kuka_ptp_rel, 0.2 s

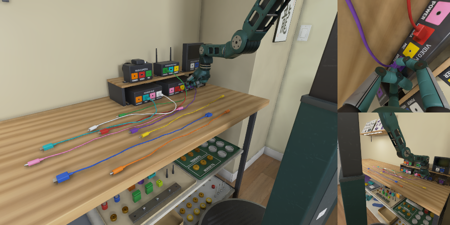R joints 3 25 60 0 -85 -17, 606 -1 38, 62 16 -77, 74 19 64, 24, tips 0 29 106, 13 8 150, -14 8 151. Torso joints 816. Base. Camera -311 623 370, 81 -41 -42, -45 -89 1

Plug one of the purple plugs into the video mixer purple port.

PTP_REL {A1 1.87, A2 -6.94, A3 4.99, A4 4.04, A5 12.34, A6 -3.46}
GRIP(9.2)
